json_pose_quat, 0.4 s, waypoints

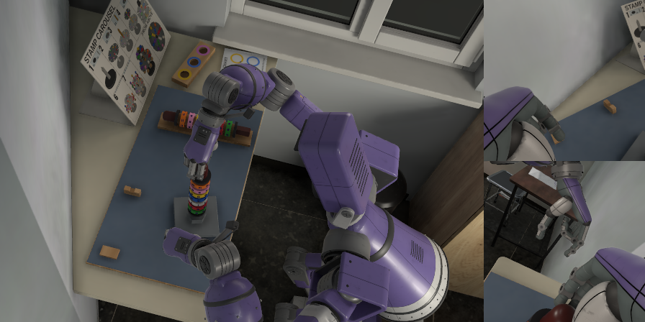R 510 0 301, 0 0 -100, 21 98 0, 30, tips 16 24 125, 24 69 125, 6 69 125, -10 40 66. L 499 186 247, -5 -34 -94, -99 14 0, 38, tips 15 -11 124, 15 -83 125, 6 -44 74, -10 -40 66. Base. Camera 390 740 1539, 2 -54 -84, -97 -21 12
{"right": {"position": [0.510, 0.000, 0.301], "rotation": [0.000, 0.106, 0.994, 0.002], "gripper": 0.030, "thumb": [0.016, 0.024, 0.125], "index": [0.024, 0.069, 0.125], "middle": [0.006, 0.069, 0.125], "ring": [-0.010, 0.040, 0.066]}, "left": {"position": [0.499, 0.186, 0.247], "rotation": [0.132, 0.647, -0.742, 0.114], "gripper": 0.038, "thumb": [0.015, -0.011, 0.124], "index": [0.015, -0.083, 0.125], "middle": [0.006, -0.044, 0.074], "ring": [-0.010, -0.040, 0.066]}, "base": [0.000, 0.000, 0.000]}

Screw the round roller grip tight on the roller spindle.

{"right": {"position": [0.510, 0.000, 0.300], "rotation": [0.000, 0.287, 0.958, 0.001], "gripper": 0.012, "thumb": [0.016, 0.040, 0.120], "index": [0.023, 0.061, 0.123], "middle": [0.006, 0.061, 0.122], "ring": [-0.010, 0.040, 0.061]}, "left": {"gripper": 0.037, "middle": [0.006, -0.044, 0.073]}}
